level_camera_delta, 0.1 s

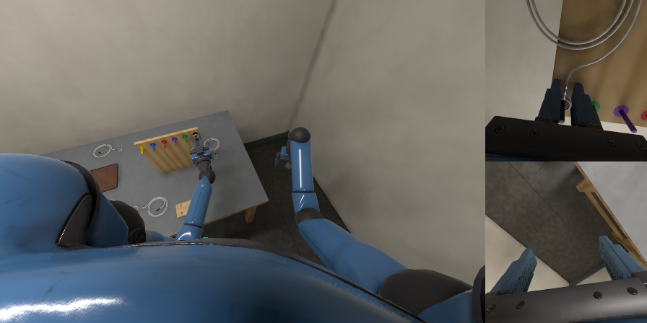R 225 712 421, 0 100 0, -98 0 20, 94. L -236 655 537, -34 -1 94, -94 0 -34, 20. Base. Camera 894, 0 85 53, 100 0 0

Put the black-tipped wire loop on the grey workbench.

R500500500 L499500501500500500500 B500500500
